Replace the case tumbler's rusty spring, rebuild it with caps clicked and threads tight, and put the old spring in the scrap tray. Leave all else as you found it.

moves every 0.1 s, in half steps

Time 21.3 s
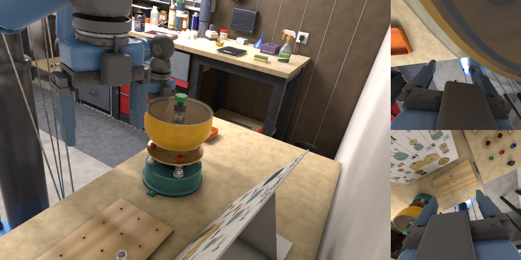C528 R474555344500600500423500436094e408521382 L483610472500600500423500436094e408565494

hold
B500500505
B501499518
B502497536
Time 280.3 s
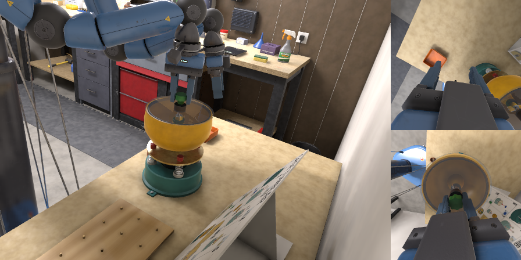C528 R501578436500600501599500488032e424535422 L533587485526597496486499401070e445561497

R500500500500610500500
R500500500500610500500
R498500500500610500500
R498500500500610500500
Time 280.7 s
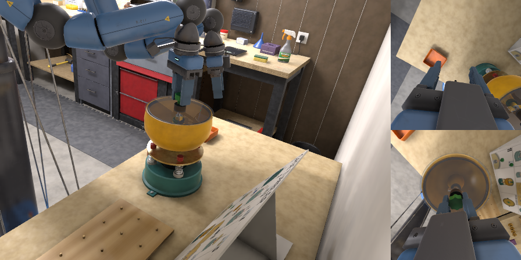C528 R501578436500600500548500412032e424536422 L533587485526597496486499401070e445561497

R498500500500610500500
R498500500500612500500
R498500500500612500500
R498500500500610500500
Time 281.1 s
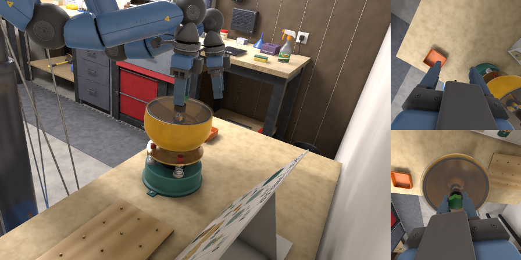C528 R501578436501600500465500406032e424536422 L533587485526597496486499401070e445561497

R500500500500610500500
R500500500500610500500
R500500500500610500500
R500500500500610500500
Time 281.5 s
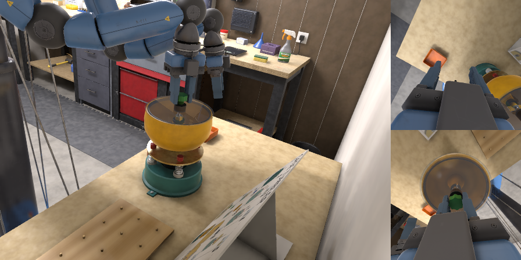C528 R501578436500600500407500463032e424535422 L533587485526597496486500401070e445561497

R500500500500612500500
R500500500500612500500
R500500500500610500500
R500500500500610500500
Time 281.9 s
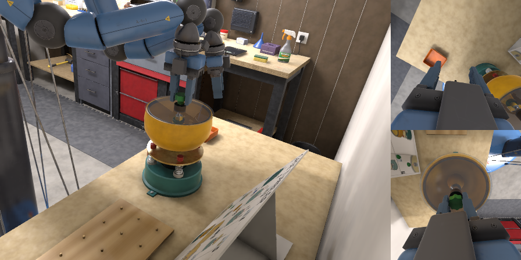C528 R501578436500600499407500536032e424535422 L533587485526597496486500401070e445561497

R500500500500610500500
R500500500500602500510
R500500500500564500500
hold
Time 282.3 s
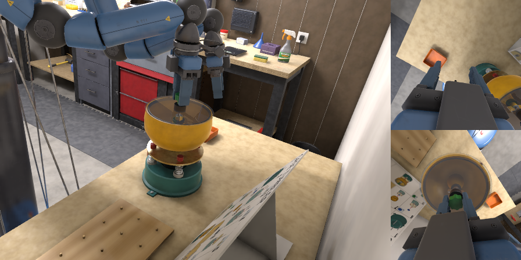C528 R501578436500600500458500591032e424535422 L533587485526597496486499401070e445561497

hold
R500500500500500500500
hold
R500498500500492500500
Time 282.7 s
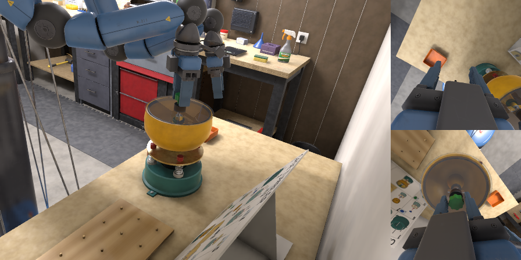C528 R501578436500600500462500592042e424535422 L533587485526597496486500401070e445561497

R498498502500452500500
R498498502500412500500
R500500500500394500500
R500500500500390500500
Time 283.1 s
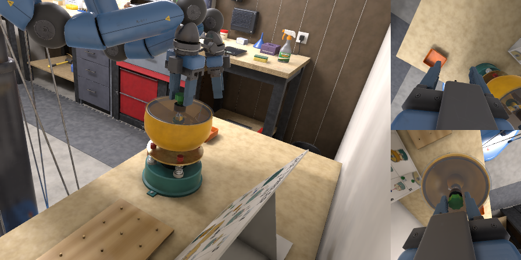C528 R501578436500600499418500558042e424535422 L533587485526597496486499401070e445561497

R500500500500390500500
R500500500500390500500
R500500500500390500500
R498498500500390500500
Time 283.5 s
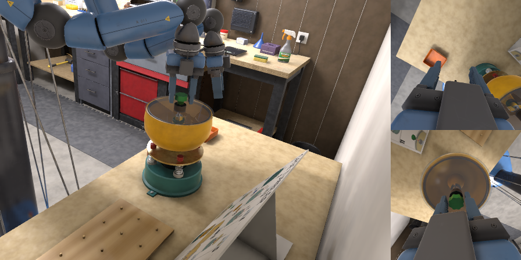C528 R501578436500600499403500477042e424535422 L533587485526597496486500401070e445561497

R498498500500390500500
R500500500500390500500
R500500500500390500500
R500500500500390502500
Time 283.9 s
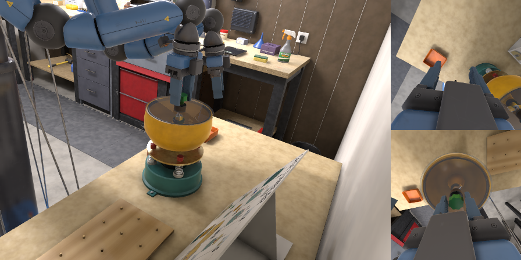C528 R501578436501600500452500412042e424536422 L533587485526597496486499401070e445561497

R500500500500390502500
R500498500500390500500
R498498500500390500500
R498500500500390500500
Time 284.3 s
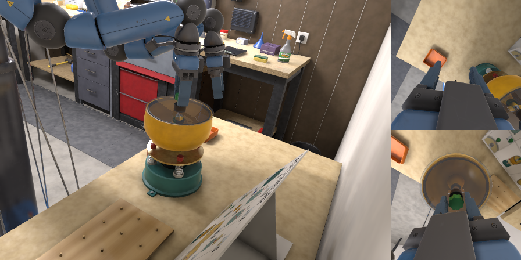C528 R501578436500600500524500403042e424536422 L533587485526597496486499401070e445561497

R500500500500390500500
R500500500500390500500
R500498500500388500500
R500498500500390500500
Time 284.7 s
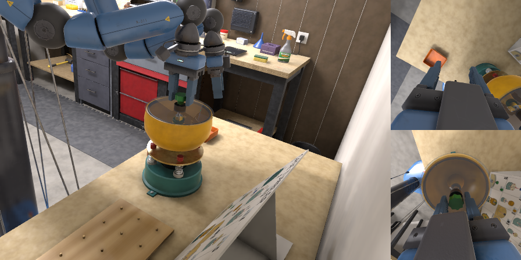C528 R501578436500600500593500464042e424535422 L533587485526597496486500401070e445561497

R500500500500390500500
R498500500500390500500
R498498500500390500500
R500500500500390500500
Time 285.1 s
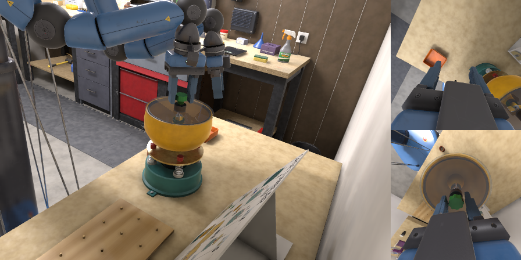C528 R501578436500600500589500545042e424535422 L533587485526597496486499401070e445561497

R500500500500390500500
R500498502500398500460
R500498502500436500460
R500500500500478500460
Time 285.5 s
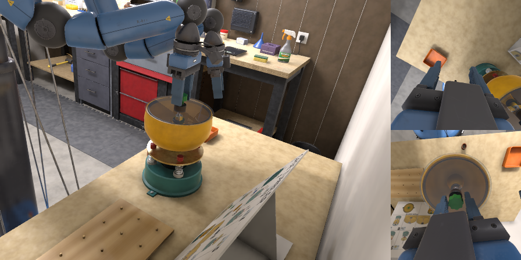C528 R501578436499600500540500592035e424535422 L533587485526597496486500401070e445561497

R498500500500496500465
hold
R500500500
hold
hold
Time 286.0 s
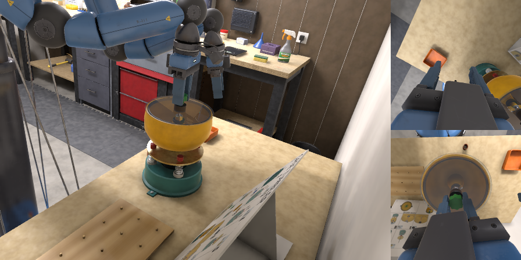C528 R501578436499600500538500593032e424535422 L533587485526597496486500401070e445561497

R500500500500548500500
R500500500500596500500
R500500500500610500500
R500500500500610500500
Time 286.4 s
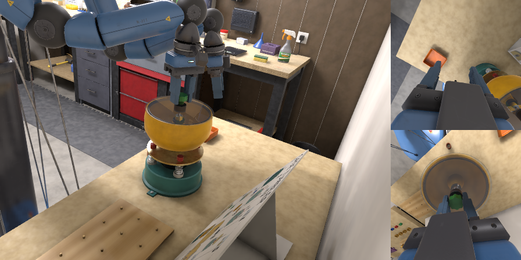C528 R501578436500600500587500549032e424535422 L533587485526597496486500401070e445561497

R500500500500610500500
R500500500500610500500
R500500500500610500500
R500500500500610500500
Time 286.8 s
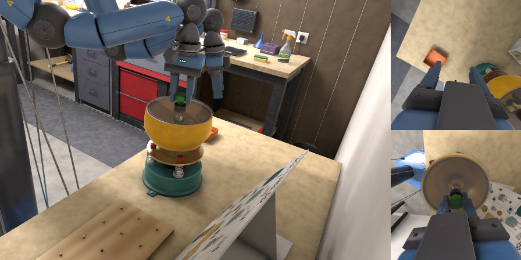C528 R501578436500600500594500467032e424535422 L533587485526597496486499401070e445561497

R500500500500610500500
R500500500500610500500
R500500500500610500500
R500500500500610500500
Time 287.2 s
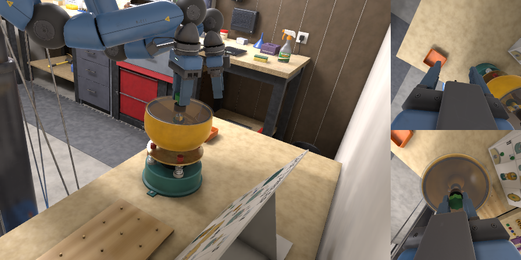C528 R501578436500600500548500412032e424536422 L533587485526597496486500401070e445561497

R500500500500610500500
R500500500500612500500
R500500500500612500500
R498500500500610500500
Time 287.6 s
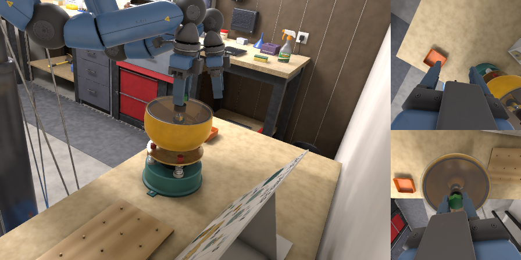C528 R501578436500600500465500406032e424536422 L533587485526597496486500401070e445561497

R498500500500610500500
R500500500500610500500
R500500500500610500500
R500500500500610500500
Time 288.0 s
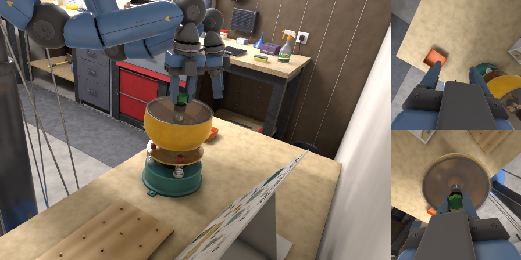C528 R501578436500600500407500463032e424536422 L533587485526597496486500401070e445561497

R500500500500612500500
R500500500500610500500
R500500500500610500500
R500500500500610500500
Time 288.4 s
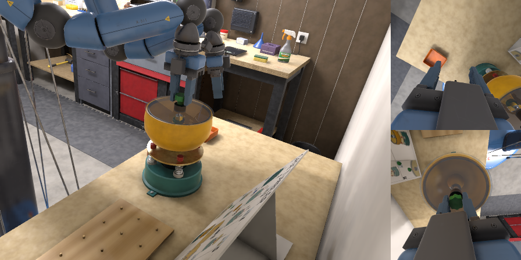C528 R501578436500600499416500554032e424535422 L533587485526597496486500401070e445561497

R500500500500610500500
R500500500500604500510
R500500500500564500500
R500500500500522500500
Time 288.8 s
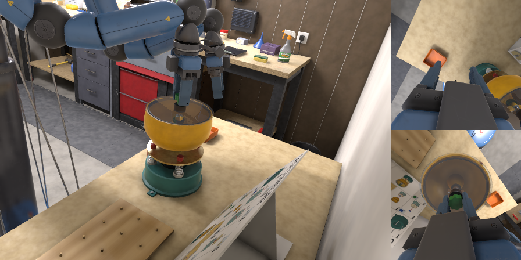C528 R501578436500600500460500592032e424535422 L533587485526597496486500401070e445561497

hold
hold
hold
R498500500500492500500
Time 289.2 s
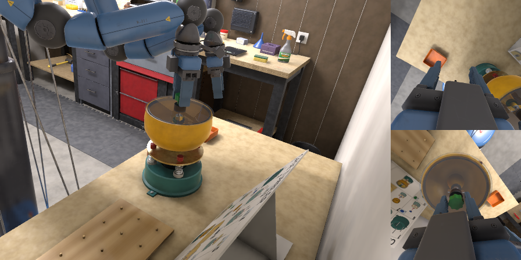C528 R501578436500600500461500592042e424535422 L533587485526597496486499401070e445561497

R498500500500452500500
R500500500500412500500
R500498500500394500500
R500498500500390500500
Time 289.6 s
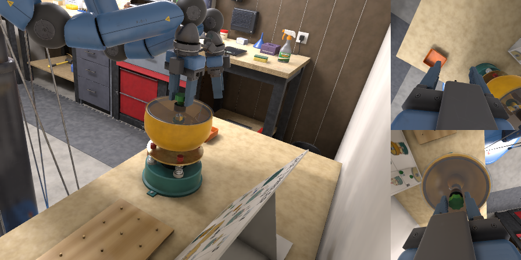C528 R501578436500600499413500549042e424535422 L533587485526597496486500401070e445561497

R500500502500388500500
R500500502500390500500
R498500500500390500500
R498500500500390500500
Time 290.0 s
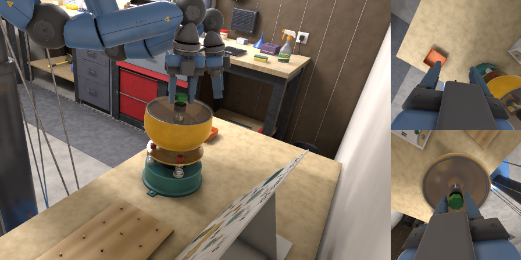C528 R501578436500600500403500477042e424536422 L533587485526597496486499401070e445561497

R500498500500390500500
R500498500500390502500
R500500500500390502500
R500500500500390500500
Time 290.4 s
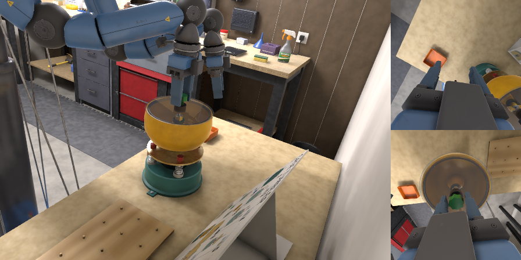C528 R501578436500600500462500408042e424535422 L533587485526597496486500401070e445561497

R500498500500390500500
R498498500500390500500
R498500500500390500500
R500500500500388500500
